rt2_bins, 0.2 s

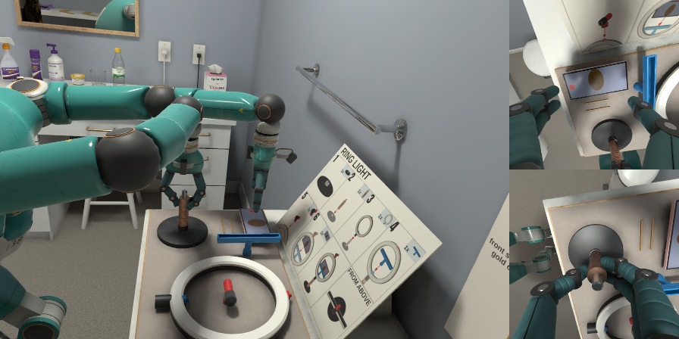R 487 61 867, 0 2 -100, 100 -2 0, 14, tips 0 -14 144, 12 17 145, -12 17 146. L 680 92 878, 0 -1 -100, -19 -98 1, 100, tips 0 59 146, 12 -58 147, -12 -58 147. Base. Camera 503 -753 1372, 17 88 -44, 98 -12 12

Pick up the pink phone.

0 128 128 128 127 129 44 255 128 131 126 128 125 127 128 126 127 128 128 128 128 128 128 52 128 128 128 128 128 128 128 128 128 128 128 128
